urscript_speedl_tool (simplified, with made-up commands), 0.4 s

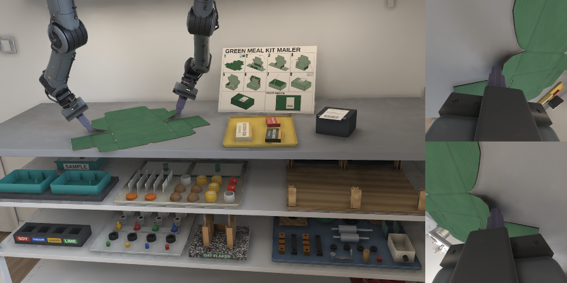R -186 508 1687, -41 90 -17, 83 44 34, 0. L -541 509 1541, 41 89 17, 83 -45 34, 0. Base. Camera 534, -2 36 93, 100 6 0

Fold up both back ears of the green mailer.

right: speedl(in_tool([-0.001, -0.079, -0.032, 0.22, 0.02, 0.00]), a=5)
right: rq_move(255)
left: speedl(in_tool([0.000, 0.080, -0.033, -0.22, 0.00, 0.00]), a=5)
left: rq_move(254)
set_base([0.000, 0.000, 0.000])
